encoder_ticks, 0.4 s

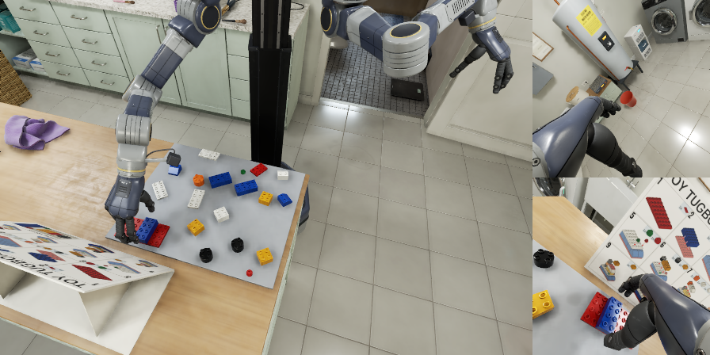R joints 43 54 -59 76 28 -72 29, 629 -301 60, 0 0 -100, 98 -21 0, 77, tips 15 0 125, 24 92 126, 6 93 126, -9 41 66, -21 39 60. L joints 22 99 73 107 -67 -95 -74, 242 589 261, 0 0 -100, -62 -78 -1, 96, tips 15 12 123, 21 -106 124, 4 -106 125, -13 -107 122, -28 -104 102. Torso joints 589. Base. Camera 1008 10 702, -65 0 -76, -3 100 2
2540,2663,1382,2912,2370,1225,2374,77,15,0,125,24,92,126,6,93,126,-9,41,66,-21,39,60,2295,3178,2874,3260,1282,968,1211,96,15,12,123,21,-106,124,4,-106,125,-13,-107,122,-28,-104,102,589,0,0,2048

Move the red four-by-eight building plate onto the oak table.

2546,2644,1361,2896,2361,1261,2377,77,15,0,125,24,92,126,6,93,126,-9,41,66,-21,40,59,2295,3179,2873,3259,1281,967,1211,96,15,12,123,21,-106,124,4,-106,125,-13,-107,122,-28,-104,102,588,0,0,2048
